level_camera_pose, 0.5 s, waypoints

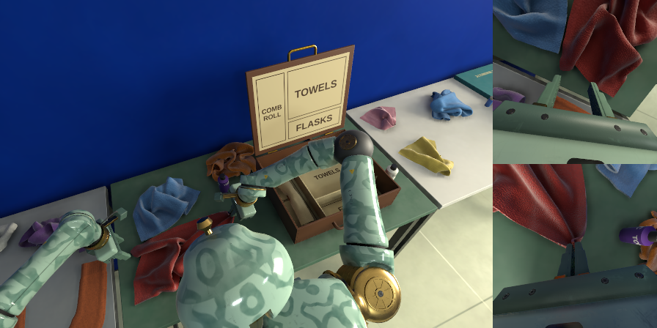R -84 846 517, -35 92 15, -36 -28 89, 3. L -416 799 369, 10 97 20, 55 11 -83, 50. Base. Camera 924, -3 75 66, 100 5 0
R479712379465592515464472589003 L396700342510597520555511417050 B500500500

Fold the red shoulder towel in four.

R481712380467593514464474590003
